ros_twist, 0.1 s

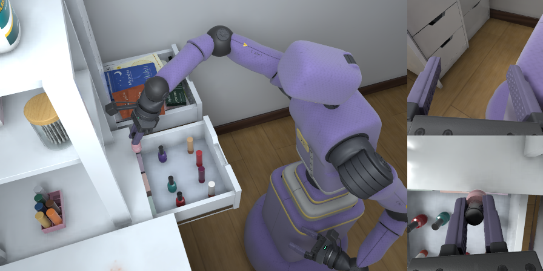R 557 -198 801, 49 8 -87, 15 -99 0, 15. L 154 143 537, 54 -81 -22, -84 -50 -24, 68. Camera 557 444 1610, -19 -58 -80, -95 32 -1

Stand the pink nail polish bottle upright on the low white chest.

right_twist: {linear: {x: 0.106, y: -0.035, z: -0.015}, angular: {x: 0.00, y: 0.00, z: 0.00}}
right_gripper: {position: 0.000}
left_twist: {linear: {x: 0.000, y: 0.000, z: 0.000}, angular: {x: 0.00, y: 0.00, z: 0.00}}
left_gripper: {position: 0.068}
